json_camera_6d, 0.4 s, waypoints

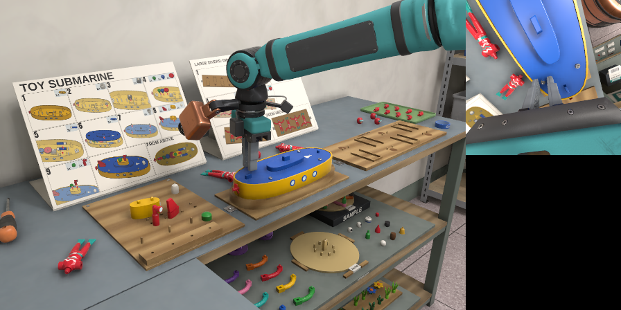R 40 20 987, 1 92 38, 42 34 -84, 16. Base. Camera 460, -1 -93 -38
{"arm": {"position": [0.040, 0.020, 0.987], "rotation": [0.907, -0.167, 0.387, 0.421, 0.344, -0.839], "gripper": 0.016}, "base": [0.000, 0.000, 0.000]}

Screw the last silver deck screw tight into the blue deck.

{"arm": {"position": [0.040, 0.021, 0.988], "rotation": [0.147, -0.375, 0.915, 0.989, 0.055, -0.137], "gripper": 0.016}, "base": [0.000, 0.000, 0.000]}
